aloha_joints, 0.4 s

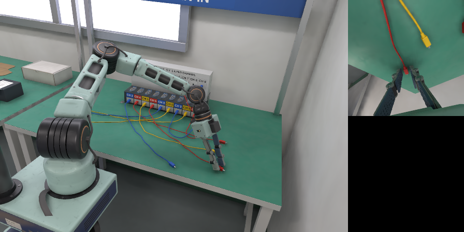R joints -20 71 -75 106 54 46 43, 390 -371 25, -19 -46 -87, 92 -39 0, 26. Torso joints 290. Base. Camera -407 -434 674, 82 26 -50, 34 -94 6
[-0.342, 1.237, -1.308, 1.858, 0.943, 0.810, 0.742, 0.19, 0.290, 0.000, 0.000, 0.000]

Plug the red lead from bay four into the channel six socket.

[-0.344, 1.238, -1.308, 1.859, 0.943, 0.810, 0.744, 0.00, 0.290, 0.000, 0.000, 0.000]
